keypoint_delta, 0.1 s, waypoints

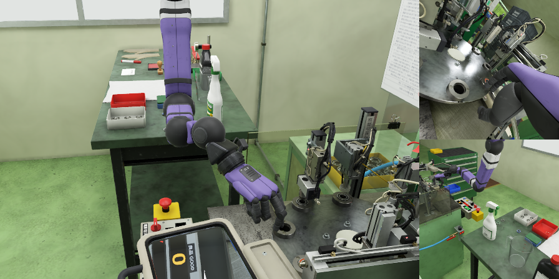R 130 515 609, 20 96 -20, 70 -28 -66, 41, tips 15 20 122, 24 75 123, 7 75 123, -9 31 78, -18 32 70. Base. Camera 668, 0 46 89, 100 -1 0

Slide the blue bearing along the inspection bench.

R458494576514498485499493485t500500500i500500500m500500500r500500499l500500500 B500500500
